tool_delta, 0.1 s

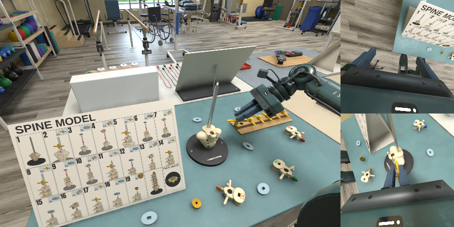R 243 353 438, -71 71 1, 1 0 100, 12. L -387 145 136, 0 100 0, 95 0 31, 110. Base. Head -18 38. Camera 525, 0 62 79, 100 0 0

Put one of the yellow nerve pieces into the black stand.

R511492518514500486488 L500500500 B500500500
